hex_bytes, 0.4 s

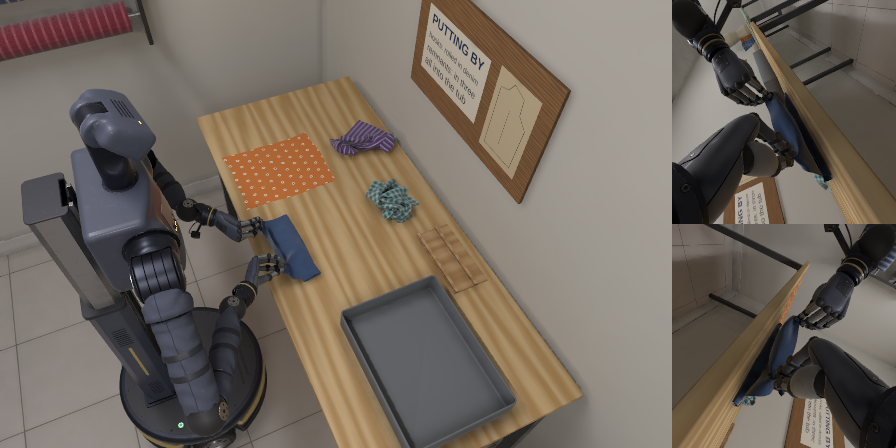R -153 1354 875, 85 28 45, -47 -1 88, 0, tips 15 41 126, 22 51 126, 4 47 125, -12 47 122, -28 49 109. L -232 1355 1030, 85 28 44, -46 0 89, 0, tips 14 -39 125, 22 -48 125, 7 -49 126, -12 -47 122, -28 -49 109. Base. Camera 1414, 1 79 61, 100 -1 0

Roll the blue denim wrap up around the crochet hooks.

88A7EF8068005667EBFFF8008008008008008008008008008008008008008008008818008007FE561809FF0800800800800800800800800800800800800800800800800800800
